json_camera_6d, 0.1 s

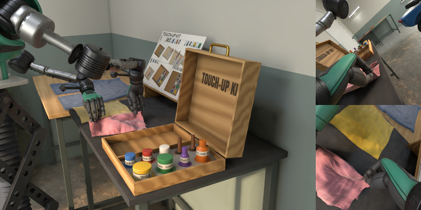R -100 32 1394, 21 98 -6, -34 13 93, 0, tips 16 43 123, 22 53 126, 3 48 125, -12 47 122, -27 49 109. L -278 62 1318, 21 97 -6, -37 14 92, 0, tips 16 -38 123, 22 -52 126, 5 -51 125, -12 -47 122, -28 -88 110. Base. Camera 509, -3 -95 -31
{"right": {"position": [-0.100, 0.032, 1.394], "rotation": [-0.918, 0.171, -0.358, -0.339, 0.132, 0.932], "gripper": 0.000, "thumb": [0.016, 0.043, 0.123], "index": [0.022, 0.053, 0.126], "middle": [0.003, 0.048, 0.125], "ring": [-0.012, 0.047, 0.122], "little": [-0.027, 0.049, 0.109]}, "left": {"position": [-0.278, 0.062, 1.318], "rotation": [-0.902, 0.174, -0.394, -0.373, 0.140, 0.917], "gripper": 0.000, "thumb": [0.016, -0.038, 0.123], "index": [0.022, -0.052, 0.126], "middle": [0.005, -0.051, 0.125], "ring": [-0.012, -0.047, 0.122], "little": [-0.028, -0.088, 0.110]}, "base": [0.000, 0.000, 0.000]}

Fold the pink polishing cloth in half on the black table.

{"right": {"position": [-0.104, 0.038, 1.404], "rotation": [-0.918, 0.173, -0.357, -0.332, 0.160, 0.930], "gripper": 0.000, "thumb": [0.020, 0.076, 0.104], "index": [0.019, 0.027, 0.114], "middle": [0.005, 0.039, 0.120], "ring": [-0.012, 0.047, 0.122], "little": [-0.027, 0.049, 0.109]}, "left": {"position": [-0.282, 0.069, 1.329], "rotation": [-0.903, 0.170, -0.396, -0.369, 0.167, 0.914], "gripper": 0.000, "thumb": [0.020, -0.070, 0.106], "index": [0.018, -0.026, 0.113], "middle": [0.005, -0.041, 0.119], "ring": [-0.012, -0.047, 0.122], "little": [-0.028, -0.089, 0.110]}, "base": [0.000, 0.000, 0.000]}
